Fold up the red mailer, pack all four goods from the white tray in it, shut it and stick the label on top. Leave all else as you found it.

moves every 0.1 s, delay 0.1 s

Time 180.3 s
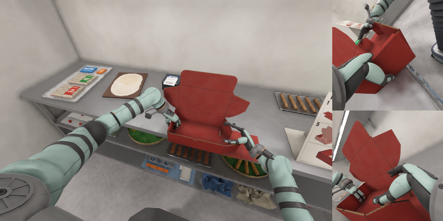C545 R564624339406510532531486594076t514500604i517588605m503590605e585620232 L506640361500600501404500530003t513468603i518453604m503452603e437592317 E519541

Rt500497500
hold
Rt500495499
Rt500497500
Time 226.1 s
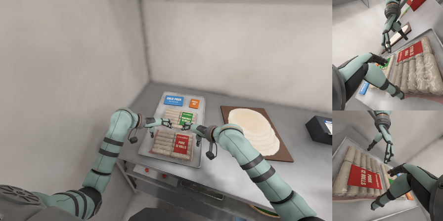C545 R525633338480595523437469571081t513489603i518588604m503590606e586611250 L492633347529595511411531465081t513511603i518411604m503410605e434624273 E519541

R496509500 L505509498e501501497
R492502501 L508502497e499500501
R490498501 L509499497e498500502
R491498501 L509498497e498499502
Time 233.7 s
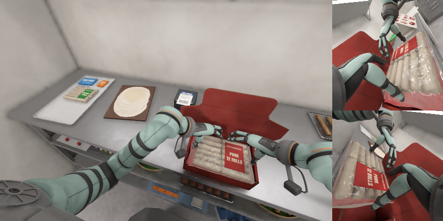C545 R561606307483595525443470577081t512489603i518589604m503590606e615600221 L535606317529595508408530476081t512513602i518411604m503410605e447617291 E519541

R512518529 L521519526t515477505e505492512
R508530525 L518530522e499497505
R500538514 L509537511e497507490
R495541504 L504541500t514477505e496512481
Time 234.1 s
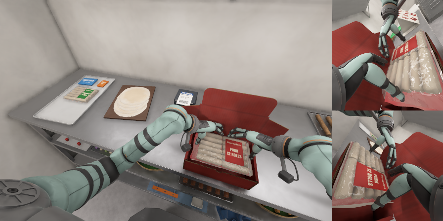C545 R567617316482595524443470577081t512489603i518589604m503590606e611604223 L541617326529595508408530476081t513514602i518411604m503410605e446616292 E519541

R494540499 L503540495
R494532498t515524504 L503532495
R494523501 L504522498
R496514505 L505513502t513478504
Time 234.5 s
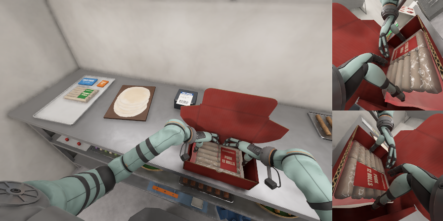C545 R567633317483595525443470577081t513489603i518589604m503590606e606610220 L541633326529595508408530476081t513513602i518411604m503410605e444619288 E519541

R498506508 L506506505
R498501505t515524504 L504501503
R499498501e495504501 L500498500t512479504
R500497498t514522503 L498497499t512479504
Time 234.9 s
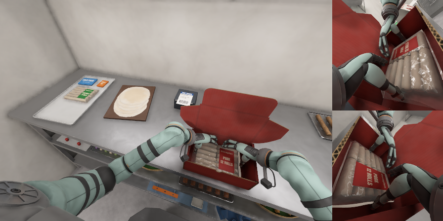C545 R568637318483595525443470577081t514491604i518589604m503590606e605611220 L541637328529595508408530476081t514512603i518411604m503410605e443619288 E519541

R500497498 L497497499500498499500
R501498498t510517502 L496497500t510481503
R502498499t508514502 L497497500t509483503
Rt506511501 L499497500t507486502
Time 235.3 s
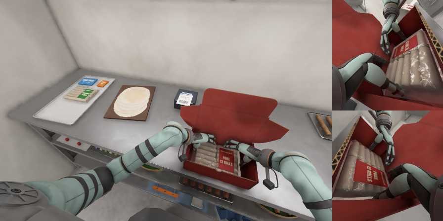C545 R570637318483595525444470577079t519498606i518589604m503590606e605610219 L539636329529595509408530475081t518505605i518411604m503410605e442619288 E519541

R498497499t504508501 L500497499t505489502
Rt503506501 Lt504492501
Rt502505501 Lt503493501
Rt501503501 Lt502495501
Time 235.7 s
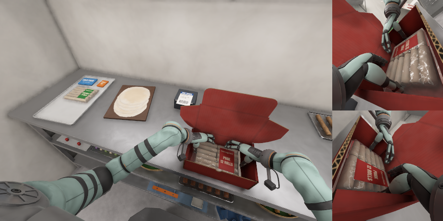C545 R571637318483595525444470577079t519497606i518589604m503590606e605610219 L539636329529595509408531475079t518502606i518411604m503410605e442619288 E519541

Rt500502501 Lt501497501
Rt500501500 Lt500499500
Rt499500500 Lt499500500
Rt499499500 Lt499501500
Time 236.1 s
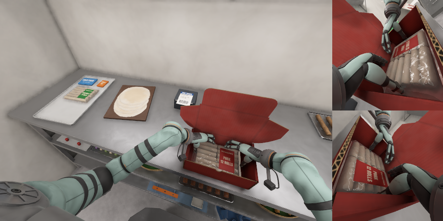C545 R570636318482595525445469577081t517496605i518589604m503590606e605610219 L539636329530595509408531475081t517504605i518411604m503410605e442619288 E519541

Rt499498500 Lt499502500
Rt498498499 Lt499503499
Rt498497499 Lt498503499
Rt498496499 Lt498505499
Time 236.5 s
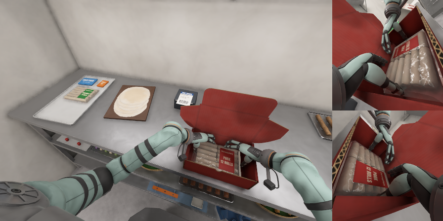C545 R570636318482595525445469578081t515493604i518589604m503590606e605611219 L539636329530595508408531474081t515506605i518411604m503410605e442619288 E519541

Rt498496499 Lt498504499
L499499499
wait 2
R499480498 L498477498
R498461497 L498455497
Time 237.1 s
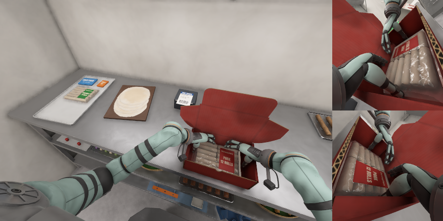C545 R570635318482595525445469578081t513490603i518589604m503590606e606609220 L539635329530595508408531474081t513510603i518411604m503410605e442618289 E519541

R498455497 L495449497
R496456496 L489451497e500489517
R486458494 L472457497
R474460492e505490516 L454464497
